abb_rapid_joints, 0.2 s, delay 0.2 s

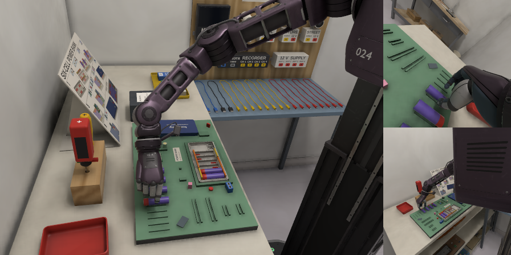R joints 53 37 -85 52 121 -44 -82, 522 -191 56, -1 0 -100, 33 94 0, 15, tips 12 20 105, 13 58 105, 6 37 62, -8 34 56, -18 33 50. Torso joints 870. Base. Camera 736 280 603, -45 -70 -55, -86 51 7
MoveAbsJ [53.4,36.9,-84.9,51.9,120.5,-44.0,-81.6], vmax, fine, tool0;
g_MoveTo 14.8;
Set_thumb [12.3,20.1,104.7];
Set_index [12.8,58.3,105.3];
Set_middle [5.6,36.7,62.1];
Set_ring [-8.1,33.9,55.6];
Set_little [-17.9,32.6,49.8];
Set_torso [869.8];
Set_base [0.0,0.0,0.0];

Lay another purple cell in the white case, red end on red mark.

MoveAbsJ [51.1,33.6,-82.7,45.3,121.6,-45.1,-87.0], vmax, fine, tool0;
g_MoveTo 13.0;
Set_thumb [12.4,23.2,104.7];
Set_index [12.8,55.6,105.3];
Set_middle [5.6,37.1,61.5];
Set_ring [-8.2,34.2,54.8];
Set_little [-17.6,33.0,49.2];
Set_base [-0.1,0.0,0.0];
